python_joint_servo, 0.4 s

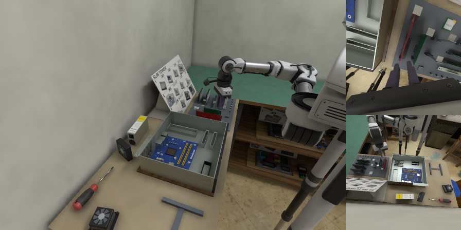R joints 79 99 -76 124 -75 96 -6, 610 -106 120, 1 0 -100, 79 -61 0, 19. Torso joints 558. Base. Camera 228 666 623, 56 -61 -56, -73 -68 0
arm.servo_j([1.386, 1.726, -1.328, 2.167, -1.309, 1.677, -0.103])
arm.gripper.move(0.019)
torso.move(0.558)
base.move(0.000, 0.000, 0.000)

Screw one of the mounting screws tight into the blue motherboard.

arm.servo_j([1.528, 1.721, -1.360, 2.021, -1.345, 1.685, -0.073])
